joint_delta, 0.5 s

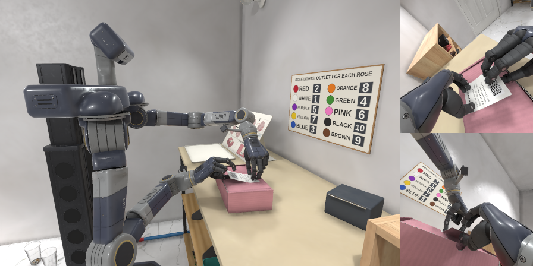R joints 74 20 -133 109 86 69 -80, 467 -76 107, 95 -6 -31, 30 -15 94, 22, tips 15 28 124, 24 64 126, 7 64 125, -10 40 62, -22 40 57. L joints 8 84 -77 58 101 -68 -41, 552 -78 92, 1 0 -100, -7 100 -1, 32, tips 15 -23 124, 24 -70 125, 7 -69 125, -10 -40 66, -22 -39 60. Torso joints 476. Base. Camera 275 -779 414, 11 97 -21, 99 -11 -2

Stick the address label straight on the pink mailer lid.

R486518482517508532488508t500492501i500500500m500500500r500500504l500500501 L501491497499498504496498t500496499i500500500m499498501r500500500l500500500 T499 B500500500
